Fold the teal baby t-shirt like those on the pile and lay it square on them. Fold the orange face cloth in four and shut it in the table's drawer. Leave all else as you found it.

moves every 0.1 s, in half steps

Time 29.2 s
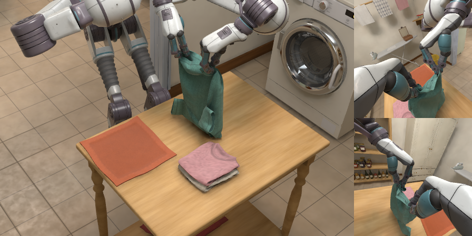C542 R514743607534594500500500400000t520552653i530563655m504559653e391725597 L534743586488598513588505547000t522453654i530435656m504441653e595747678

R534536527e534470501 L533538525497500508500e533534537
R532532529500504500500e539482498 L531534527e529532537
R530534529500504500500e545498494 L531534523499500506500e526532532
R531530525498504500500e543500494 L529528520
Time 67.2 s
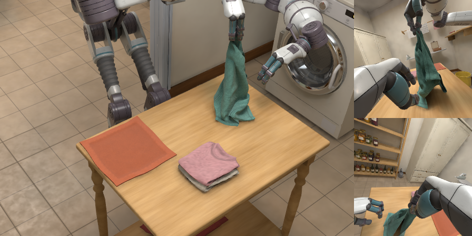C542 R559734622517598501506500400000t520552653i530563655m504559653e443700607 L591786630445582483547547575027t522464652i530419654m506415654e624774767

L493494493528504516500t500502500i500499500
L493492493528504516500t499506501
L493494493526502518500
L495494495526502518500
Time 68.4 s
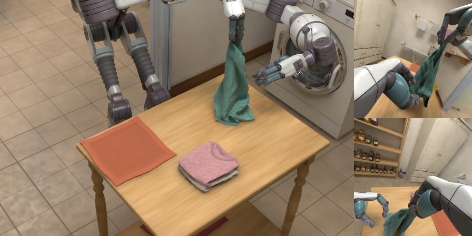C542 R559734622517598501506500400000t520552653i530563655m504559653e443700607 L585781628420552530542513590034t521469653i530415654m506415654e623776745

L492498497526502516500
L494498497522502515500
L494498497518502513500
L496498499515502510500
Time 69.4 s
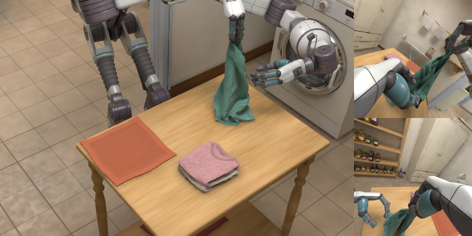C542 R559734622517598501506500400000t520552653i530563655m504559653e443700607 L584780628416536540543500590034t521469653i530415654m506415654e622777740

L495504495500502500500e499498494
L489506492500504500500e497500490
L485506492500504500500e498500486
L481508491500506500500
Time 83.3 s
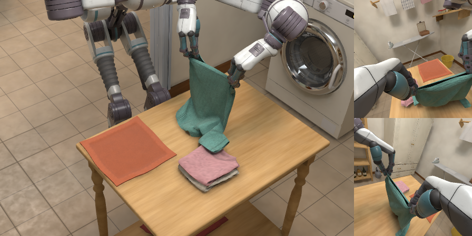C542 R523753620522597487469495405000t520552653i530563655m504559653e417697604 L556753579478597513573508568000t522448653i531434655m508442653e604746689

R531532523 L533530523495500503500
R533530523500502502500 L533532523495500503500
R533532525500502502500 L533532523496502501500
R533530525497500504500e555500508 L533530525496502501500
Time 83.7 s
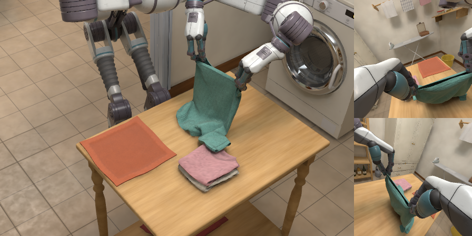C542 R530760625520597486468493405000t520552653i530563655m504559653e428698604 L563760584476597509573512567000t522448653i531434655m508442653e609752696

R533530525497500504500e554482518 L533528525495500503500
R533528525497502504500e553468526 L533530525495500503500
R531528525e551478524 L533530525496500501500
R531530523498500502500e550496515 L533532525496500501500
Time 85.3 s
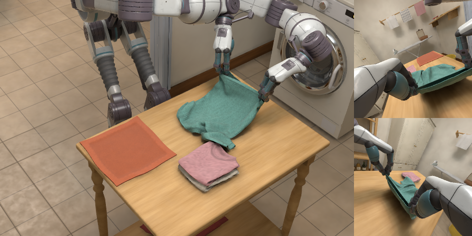C542 R556787643509597478468482407000t520552653i530563655m504559653e472705617 L588787603467594493572530562000t522448653i531435655m508442653e620772727

R529536522497500504500e546570503 L529536520493500503500
R527536520495500503500e545554511 L529536520493500503500
R527538522495500503500 L529538522493500505500
R529534520495500503500 L527536522493500505500
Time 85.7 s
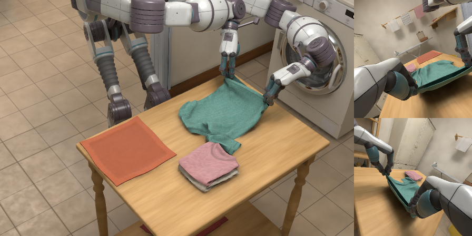C542 R562795648506597476468479408000t520552653i530563655m504559653e482716619 L594795607465593488571535561000t522448653i531435655m508442653e621777734

R527540522495500505500 L527538522491500505500
R527540520495500505500 L527538520491498505500e503516535
R528538518495502505500 L527540520491498505500
R526538518495502505500 L527540522491498505500
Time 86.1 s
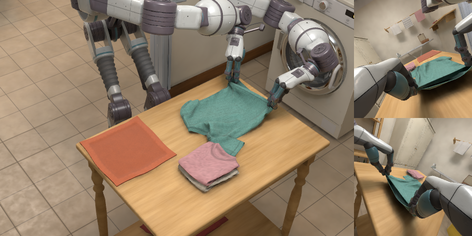C542 R568803651501596472468474409000t520552653i530563655m504559653e491721625 L600803611462590482569541559000t522448653i531435655m508442653e621781741

R525536522495500505500 L527538522491498505500
R527534522495500503500e541516536 L527536522491498505500
R525530520493500503500e541508540 L525530520493500505500
R521524519492500503500e537502540 L524524518495500505500
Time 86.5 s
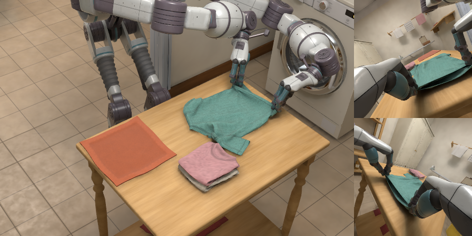C542 R573810656498595468469469410000t520552653i530563655m504559653e500725633 L605810615458588476567548557000t522448653i531435655m508442653e621785747

R516516514492500503500e528498532 L516516512497500506500
R513508510494500501500 L511510510497500504500
L503506505
hold
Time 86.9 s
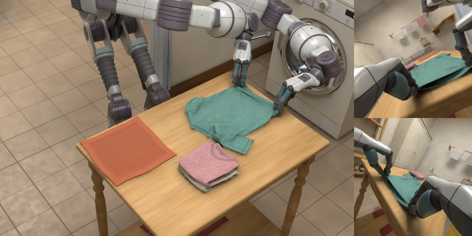C542 R575812657497594465470466411000t520552653i530563655m504559653e504725638 L607812617456586475566550556000t522448653i531435655m508442653e620787749

L500500500
R500500500
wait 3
Rt506537481i498473487 Li497527487
R500502500t505526488i499483492m502497497 Lt503474488i498518491m498503496
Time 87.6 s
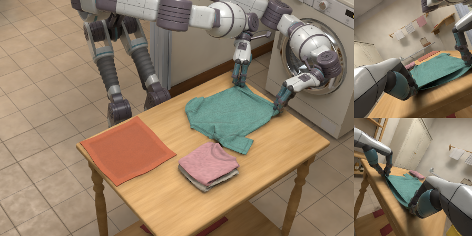C542 R575812657497594465470466411000t520552653i530563655m504559653e504725638 L607812617456586475566550556000t522448653i531435655m508442653e620787749

Rt502502497i500501498m502510500 Lt501497496i499500497m499491500
Rt501486500i500514500m501519501 Lt500514500i499485500m499485501
Rt501482501i500517501m501517501 Lt500517501i499487500m499480503
Rt502482502i498516500m501514501 Lt500519502i499487500m499486502
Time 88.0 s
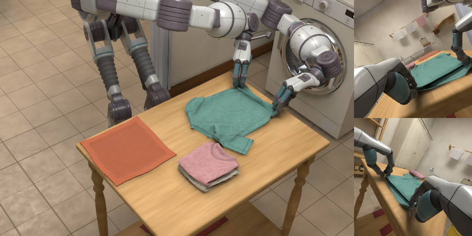C542 R575812657497594465469466411011t521543653i531574655m505575654e504725638 L607812617456586475566550556011t522457653i530424655m507428654e620787749

Rt500492501i499507500m501505501 Lt500507501i500496500
Rt500499500i499501499 Lt500501500i501500500
Ri500498500m500499500 Li500502500
R500502502 L502500498
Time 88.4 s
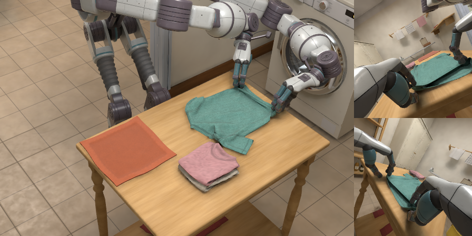C542 R575812657497594465469466411023t522536653i530580655m506580655e504725638 L607812617456586475566550556023t521464653i530420655m506421655e620787749

Rt500501500
hold
R500502500t499500500
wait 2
R505500507 L507500505
R508498513 L515498510
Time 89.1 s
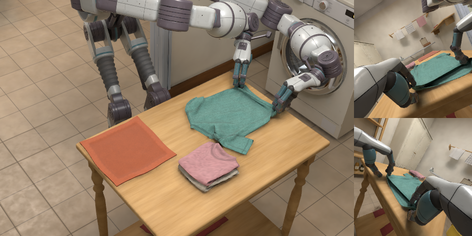C542 R576812658497594465469466411022t521537653i530579655m506580654e505726638 L609812617456586475566550556022t521464653i530421655m506421655e620787749

R513494522e513492520 L524494516
R517488525e513486522 L527490520500500498500
R513480520504496501500e501488506 L524482518503492494500
R506472511508490501500e486496484 L516474512504484488500e513468538
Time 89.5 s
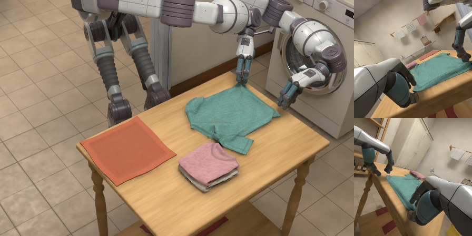C542 R579809663498594467471468410022t521537653i530579655m506580654e507724642 L614809621460588474565547559022t521464653i530421655m506421655e621785752

R499466504512488500500e476500468 L507468509506480485500e514460544
R498462502512486500500e471500463 L505462507506476485500e510474526
R500464500514486500500e471496465 L501464504506474485500e510462542
R502470500514486500500e471504465 L502470502504476484500
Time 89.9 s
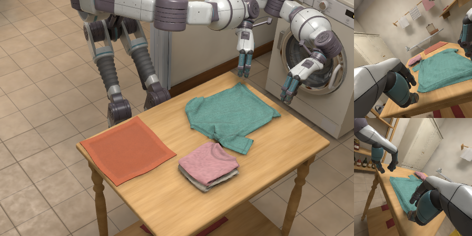C542 R579802663500597476481476405022t521537653i530579655m506580654e501723635 L615802622475593473559537572022t521464653i530421655m506421655e624778760

R501474496510486499500e473512464 L502474502506476487500
R497480495508486501500e476510468 L498482500507478493500
R494484487506486501500e474500472 L498486498507478497500
R492486485506486503500 L498488500506478499500
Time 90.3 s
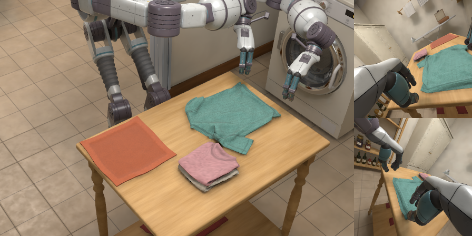C542 R578798662502598482491482402022t521537653i530579655m506580654e496725628 L616799622484595475548530582022t521464653i530421655m506421655e625771765

R489484478506486503500 L498486500507480497500
R484486473508484503500 L496488499508480497500
R481488467508484501500 L496488497508478497500
R477488462508486501500 L495490495506478499500
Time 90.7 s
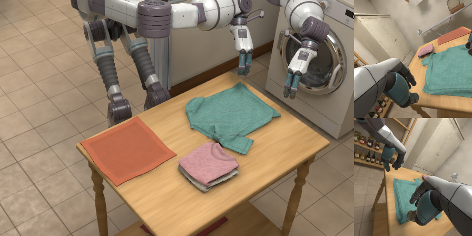C542 R574795656502599487502487401022t521537653i530579655m506580654e487722622 L615796622489597478535524591022t521464653i530421655m506421655e626767767

R476488458506486501500 L497490495507480497500
R474488454506486503500 L495490495508480497500
R471488447506486503500e434472464 L493490495508480497500
R468490443508486503500e429474463 L491494495507480497500
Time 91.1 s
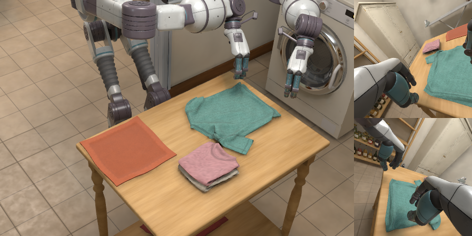C542 R569792646502600491513491401022t521537653i530579655m506580654e475718614 L614795621494598482521518596022t521464653i530421655m506421655e626765767

R466490439508486501500 L493492493507478497500
R463492436508486501500 L491494493508478497500
R461494432506486503500 L489496490508480497500
R460496430506486503500 L487496490507480497500
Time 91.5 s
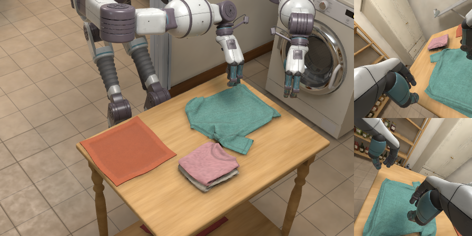C542 R561791633501600496524496403022t521537653i530579655m506580654e458717606 L612793619498599487506513599022t521464653i530421655m506421655e626764764

R463498434506488501500 L489498490506482499500
R468498445506490501500 L489498492506484499500
R476498458504492501500 L493500493504488499500
R484498471502494500500 L497500495502492498500
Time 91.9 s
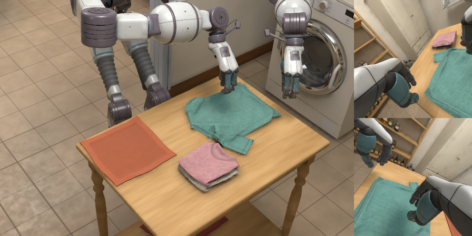C542 R554790622500600500530500405022t521537653i530579655m506580654e444718600 L610793618500600490496510599022t521464653i530421655m506421655e626764761

R492500485
hold
hold
hold
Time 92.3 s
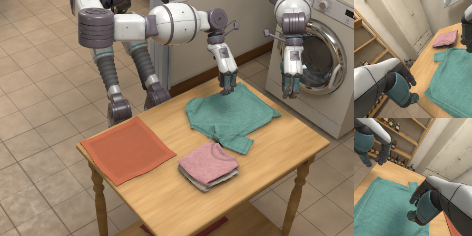C542 R554791621500600500531500405022t521537653i530579655m506580654e441718599 L611793618501600491495509599022t521464653i530421655m506421655e626764760

R503500490500498500500t500498500i500502500m500502500 L498500500502498500500t500502500i500498500m500498500
R505500480500496500500 L496502497502496500500
R507502467500492500500 L496502497502494500500m500498500
R509502455500490500500 L497502495502492500500e501494494
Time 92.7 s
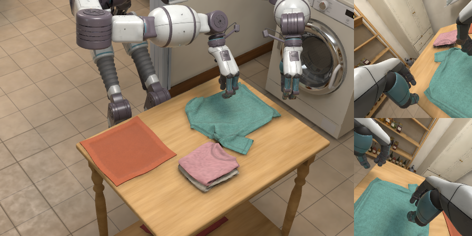C542 R555791616500600500535500406026t521535653i530581655m506581654e440719599 L610793618501600492491508599026t521466653i530419655m506419655e626764759

R510504445500486500500 L495504495502490500500
R513504437500484500500 L495506495504488501500
R514508433500484500500 L495510495504486501500
R513510435500484500500 L493510493504486501500
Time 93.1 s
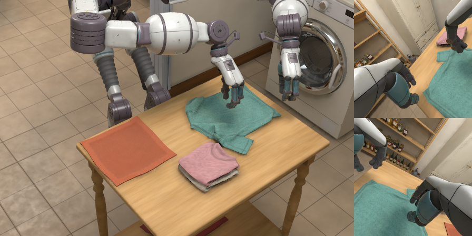C542 R558792603499600500545501411026t521535653i530581655m506582654e435722597 L609795617501600494482506598026t521466653i530419655m506419655e626764757

R515510439500484498500 L493514493504488501500
R515510439500484498500e483514493 L495514493504488501500
R515514441498484498500e489510494 L493516493504486501500
R516516444498484498500e491518495 L493516493502486500500
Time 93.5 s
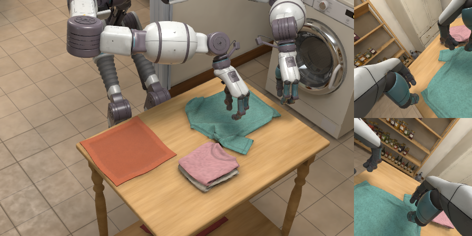C542 R561794590500600500556500417026t521535653i530581655m506582654e432725596 L607798615500600497473503596026t521466653i530419655m506419655e626765754

R516518446500484500500e493522495 L493518495504486501500e498508484
R516516448500484500500 L495518495504486501500e498500486
R517514450498484498500 L493516493504488501500
R515522452500482498500 L491524495504488501500
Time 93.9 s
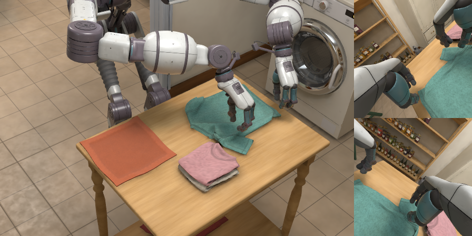C542 R564798579499600500565500424026t521535653i530581655m506582654e432729595 L606802614500600500464500593026t521466653i530419655m506419655e626766750

R517524450500482500500 L491522493502482500500
R520530448500482500500 L489524492500478500500
R519540452500482500500 L489528492500478498500
R518544456498482498500 L489530492500478498500
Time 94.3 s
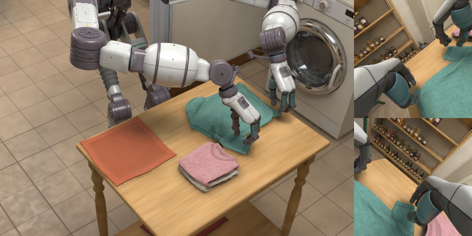C542 R568805569499600500575501434026t521535653i530581655m506582654e434735595 L604807613500600500450500587026t521466653i530419655m506419655e625769746

R512544471498486498500 L493532495500480500500
R504540486500492498500 L496530499500486500500
R500530498500496500500 L498524500
R500522500 L500516500
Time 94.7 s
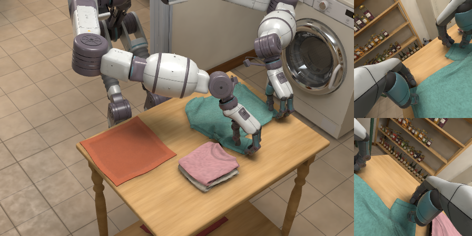C542 R569812566499600500579501439026t521535653i530581655m506582654e435741595 L603813612500600500443500582026t521466653i530419655m506419655e624772744

hold
R500506500
L500500500
hold
hold
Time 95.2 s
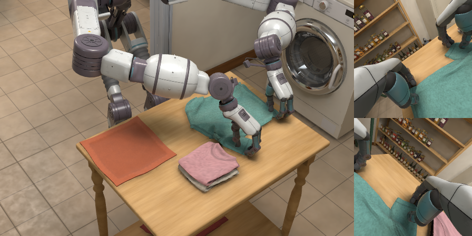C542 R569813566499600500579500438026t521535653i530581655m506582654e435742595 L603814612500600500443500582026t521466653i530419655m506419655e624772744

L500502500
R500502500 L500504500
R500504500 L500504500
R500506500 L500504500
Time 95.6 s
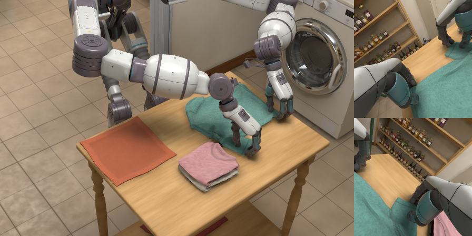C542 R569814566500600500579500438026t521535653i530581655m506581654e435742595 L603814612500600500443500582026t521466653i530419655m506419655e624773744

R500506500 L500506500
L500506500
L500506500
Rt501499500
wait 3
Rt501502500i500497500m500498500 Lt500497500i500503500m500503500
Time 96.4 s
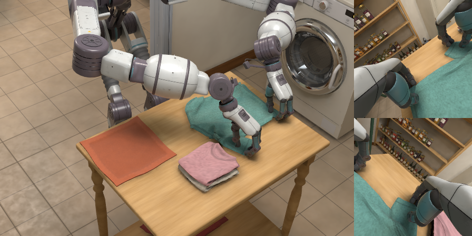C542 R569814566500600500579500438026t521535653i530581655m506581654e435742595 L603815612500600500443500582026t521465653i530419655m506419655e624773745

Rt500504500i500495500m500496500 Lt500495500i500505500m500505500
R500506500i500495500m500496500 Li500505500m500505500
Rt500504500i500494500m500496500 L500506498t500495500i500505500m500505500
Rt500504500i500494500m500496500 Lt500496500i500505500m500505500
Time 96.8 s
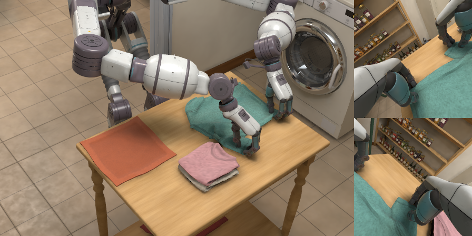C542 R569814566500600500579500438018t521538653i530576655m506577654e435742595 L603815612500600500443500582017t521461653i530424655m506424655e624773744

Ri500494499m500496500 Lt500495500i500505500m500505500
R500508500t500504500i500494499m500496500 Lt501495500i500506500m500505500
Rt500504500i500495500m500496500 Lt501495500i500506500m500505500
Rt501504500m500496500 Lt501494500i500506500m500505500
